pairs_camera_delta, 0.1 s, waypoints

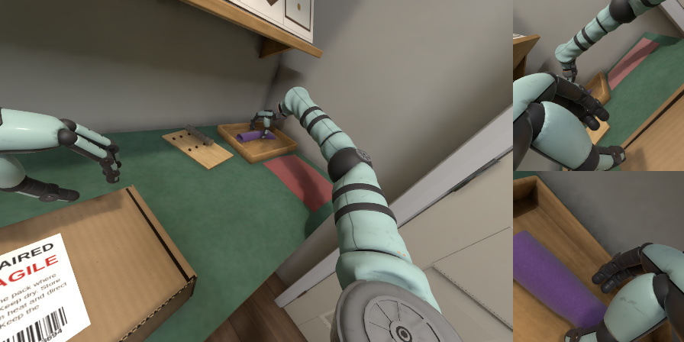R 5 -161 702, -33 72 61, -64 -65 42, 53, tips 13 7 104, 18 72 105, 3 72 105. L -197 15 201, -2 58 81, -74 54 -40, 29, tips 12 -19 104, 18 -60 105, 3 -60 105. Base. Head -46 20. Camera 334, 30 -75 -59

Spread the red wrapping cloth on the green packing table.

R: position x=+12 y=-16 z=-24 rotation rx=+0.2 ry=+0.0 rz=+0.1 grip=+1 thumb thumb_x=+0 thumb_y=-1 thumb_z=+0 index index_x=+0 index_y=+0 index_z=+0 middle middle_x=+0 middle_y=+0 middle_z=+0 | L: position x=+0 y=+0 z=+0 rotation rx=+0.3 ry=-0.5 rz=-0.7 grip=+1 thumb thumb_x=+0 thumb_y=-1 thumb_z=+0 index index_x=+0 index_y=+1 index_z=+0 middle middle_x=+0 middle_y=+0 middle_z=+0 | base forward=+0 left=+0 turn_left=+0.0 | head pan=+0.1 tilt=+0.1
